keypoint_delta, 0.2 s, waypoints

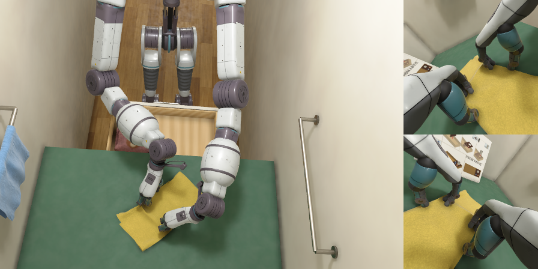R -37 1563 503, 4 100 -3, -53 0 -85, 44, tips 22 26 153, 30 90 154, 6 90 155. L 61 1564 392, -2 100 4, 95 0 32, 44, tips 21 -26 153, 30 -90 154, 6 -91 154. Base. Camera 2385, 10 88 46, 99 -11 0

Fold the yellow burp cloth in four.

R499501500499499496503499503t500500500i500500500m500500500 L500501500493500498508500503t501494499i500504499m500501500 B500500500
